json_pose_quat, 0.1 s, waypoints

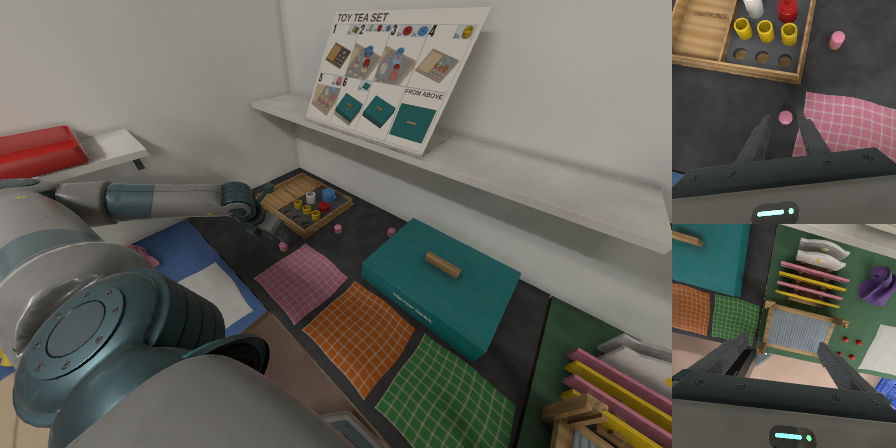R 410 -323 1148, 0 0 -100, 0 -100 0, 128. L 425 541 830, 41 10 -90, 24 -97 0, 48. Base. Head 38 42. Camera 118 52 1384, 58 46 -67, 62 -79 0
{"right": {"position": [0.410, -0.323, 1.148], "rotation": [0.000, -1.000, 0.000, 0.001], "gripper": 0.128}, "left": {"position": [0.425, 0.541, 0.830], "rotation": [0.028, -0.969, -0.118, -0.216], "gripper": 0.048}, "base": [0.000, 0.000, 0.000], "head": [0.663, 0.733]}

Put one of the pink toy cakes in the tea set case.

{"right": {"position": [0.410, -0.323, 1.147], "rotation": [0.000, -1.000, 0.000, 0.000]}, "left": {"position": [0.423, 0.540, 0.829], "rotation": [0.023, -0.970, -0.113, -0.216]}, "base": [0.000, 0.000, 0.001], "head": [0.645, 0.730]}
